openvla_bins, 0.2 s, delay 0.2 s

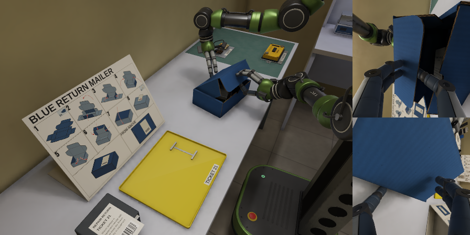R 162 -198 1063, 17 98 -6, -10 -4 -99, 102, tips 0 -61 145, 12 57 147, -12 58 147. L 265 -157 989, -76 -44 48, -2 75 66, 19, tips 0 11 143, 12 -25 149, -12 -24 149. Base. Camera 667, 1 -75 -66

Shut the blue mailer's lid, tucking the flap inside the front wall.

128 128 128 128 128 128 172 128 129 128 128 128 128 128 128 128 130 130 129 107 144 111 76 128 126 128 128 128 128 128 129 127 128 128 128
